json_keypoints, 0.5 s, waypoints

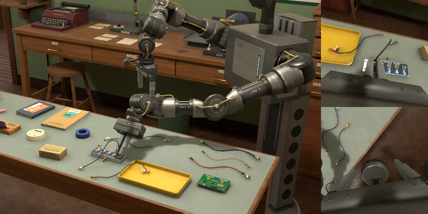R 576 -123 152, 0 0 -100, 0 -100 0, 110. L 816 160 43, 61 40 -68, 56 -83 1, 7. Camera 1331 1505 849, -42 -82 -40, -89 45 2
{"right": {"points": [576.4, -123.2, 271.6, 576.4, -58.2, 151.6, 576.4, -188.2, 151.7]}, "left": {"points": [743.0, 111.9, 124.6, 823.9, 149.1, 42.9, 808.6, 171.7, 42.7]}}

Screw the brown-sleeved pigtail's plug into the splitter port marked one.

{"right": {"points": [576.4, -123.3, 271.6, 576.4, -58.3, 151.6, 576.3, -188.3, 151.7]}, "left": {"points": [746.0, 108.2, 119.5, 822.7, 152.4, 37.8, 810.5, 168.6, 37.6]}}
